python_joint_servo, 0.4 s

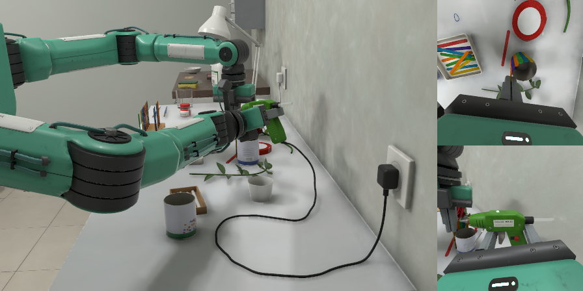R joints 76 4 -92 75 158 25 79, 735 241 182, 68 73 -3, 69 -62 37, 55. L joints 92 54 -94 85 91 -88 -80, 651 392 114, 0 -1 -100, 94 -35 0, 1. Torso joints 520. Base. Camera 637 -801 438, -3 95 -30, 100 2 -4
right.servo_j([1.333, 0.068, -1.605, 1.314, 2.763, 0.442, 1.377])
right.gripper.move(0.055)
left.servo_j([1.606, 0.951, -1.634, 1.492, 1.595, -1.533, -1.390])
left.gripper.move(0.001)
torso.move(0.520)
base.move(0.000, 0.000, 0.000)

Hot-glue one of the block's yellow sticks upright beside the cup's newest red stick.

left.servo_j([1.592, 0.953, -1.633, 1.483, 1.590, -1.522, -1.444])
left.gripper.move(0.000)
